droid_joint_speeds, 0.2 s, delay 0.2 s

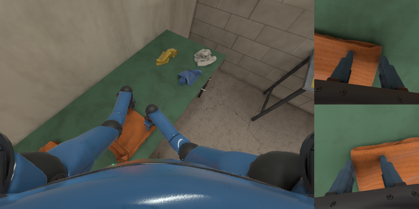R joints -35 14 68 6 -84 -18, 418 47 861, -9 7 -99, -79 61 12, 52. L joints -2 27 48 -4 -81 -125, 556 213 861, -9 8 -99, 78 -61 -12, 52. Torso joints 840. Base. Head 0 60. Camera 97 0 1749, 50 0 -87, 0 -100 0

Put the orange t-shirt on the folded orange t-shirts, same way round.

[-0.01, 0.02, -0.13, 0.00, 0.11, 0.00, 0.45, 0.00, 0.06, -0.20, 0.00, 0.14, 0.01, 0.45, 0.000, 0.000, 0.000, 0.00, 0.00, 0.00]
